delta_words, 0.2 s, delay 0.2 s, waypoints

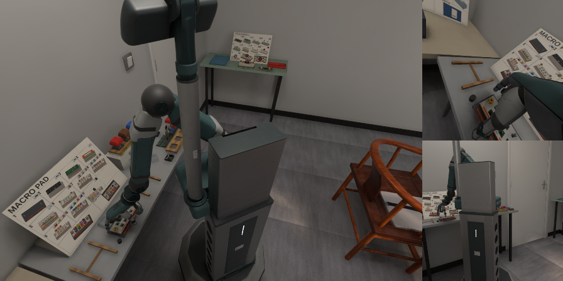R -374 877 461, 3 99 -12, -97 0 -23, 63, tips 15 -7 124, 15 100 125, 6 43 74. Base. Camera 1691, 0 65 76, 100 -1 0

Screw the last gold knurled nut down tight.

R left 12 down 4 tipaway 8 ccw 12 tipleft 5 close 32t501521485i502475483m500500499 B500500500
